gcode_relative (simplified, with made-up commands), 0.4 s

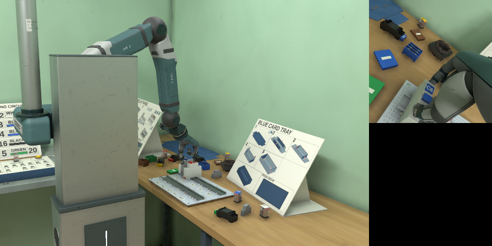R 171 -497 81, 15 0 -99, -2 -100 0, 24, tips 15 19 124, 14 73 125, 7 45 63. Base. Camera -1184 358 556, 84 -51 -19, -52 -85 2

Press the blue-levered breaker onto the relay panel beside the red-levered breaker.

G91 G1 X0.4 Y-0.2 Z6.1 A0.0 B0.0 C0.0 S9.8
M100 (thumb) 1.6 0.0 -0.1
